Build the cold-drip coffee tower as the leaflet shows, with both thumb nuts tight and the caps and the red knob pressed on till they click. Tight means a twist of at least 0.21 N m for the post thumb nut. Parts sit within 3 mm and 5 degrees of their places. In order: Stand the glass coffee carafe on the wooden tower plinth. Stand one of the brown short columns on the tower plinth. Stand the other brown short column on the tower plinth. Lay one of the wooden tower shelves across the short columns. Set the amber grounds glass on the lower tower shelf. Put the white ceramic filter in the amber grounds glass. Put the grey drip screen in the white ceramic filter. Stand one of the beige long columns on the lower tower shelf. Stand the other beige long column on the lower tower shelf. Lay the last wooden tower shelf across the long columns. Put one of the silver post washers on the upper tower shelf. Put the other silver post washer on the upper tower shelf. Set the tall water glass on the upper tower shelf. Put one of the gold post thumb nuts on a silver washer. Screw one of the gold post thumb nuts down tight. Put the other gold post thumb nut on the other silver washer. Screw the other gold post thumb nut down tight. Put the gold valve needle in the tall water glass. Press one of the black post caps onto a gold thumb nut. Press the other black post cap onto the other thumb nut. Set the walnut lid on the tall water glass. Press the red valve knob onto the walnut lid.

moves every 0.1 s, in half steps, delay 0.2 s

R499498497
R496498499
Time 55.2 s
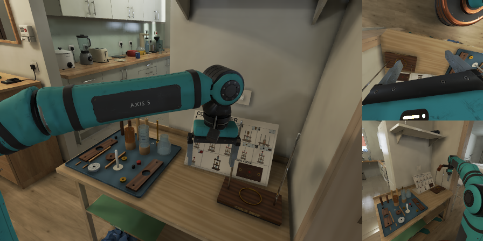C526 R523589362500600500400500501110

R493496497 B500498500
R488496498 B500496500
R484496496 B501493500
R480498496 B501492500
R475498497 B501490500
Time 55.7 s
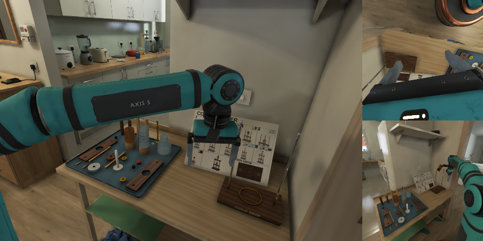C526 R523589362500600500400500501110

R472498495 B501488500
R468498494 B501487500
R465498495 B501486500
R462496494 B501484500
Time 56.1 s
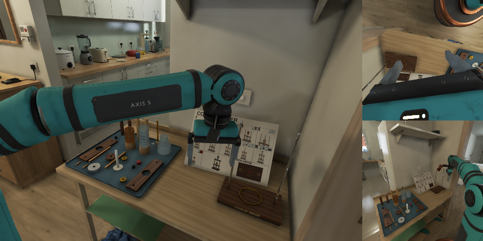C526 R523589362500600500400500501110

R461496496 B502483500
R461498496 B502483499
R457498496 B502483499
R457498494 B501483500
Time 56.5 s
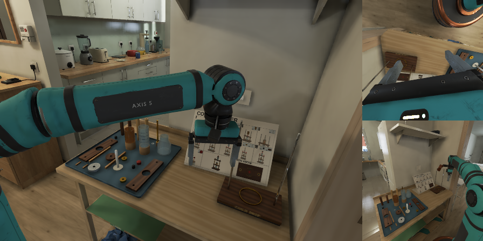C526 R524589362500600500400500501110

R460498493 B501483500
R462496494 B501484500
R462496494 B501484500
R465498495 B501485500
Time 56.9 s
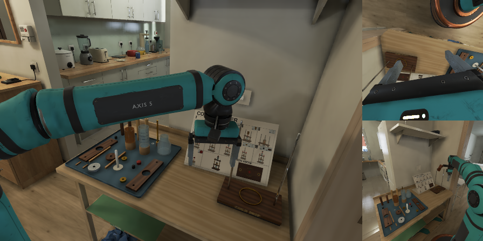C526 R523589362500600500400500501110

R467498496 B501487500
R472498495 B501489500
R474496496 B501490500
R478496496 B501492500
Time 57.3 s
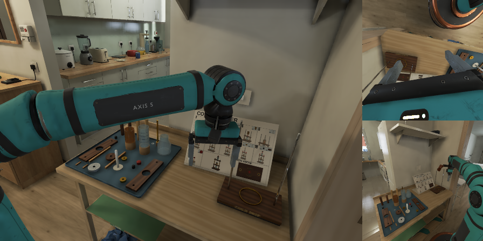C526 R523589362500600500400500501110

R484498498 B501494500
R488498498 B501496500
R493498497
hold
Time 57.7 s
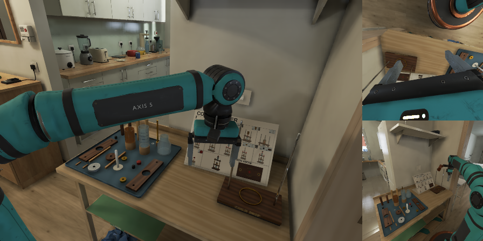C526 R523588362500600500400500501110

hold
R493504512
R488510530
R479520554
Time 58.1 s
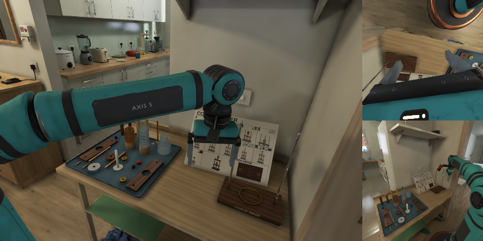C526 R523589362500600500400500501110

R472528573
R465536591
R459542604
R457544612
